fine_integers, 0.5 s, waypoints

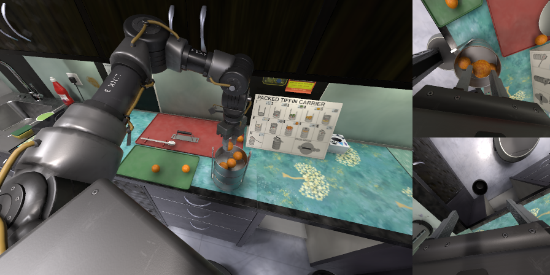R 355 -524 326, 0 0 -100, 0 100 0, 110. L 520 188 218, -1 -3 -100, 96 -28 0, 39. Base. Head 33 44. Camera 120 43 657, 61 39 -69, 54 -84 0
35540,-52431,32594,-1,-31405,-22,11000,51987,18802,21787,25032,18710,-329,3861,0,0,0,5704,7680

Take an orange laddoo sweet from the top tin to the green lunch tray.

35496,-52362,32665,-1,-31415,-3,11000,42202,23081,21533,23448,17647,-2576,3270,1,0,-1,5701,7681
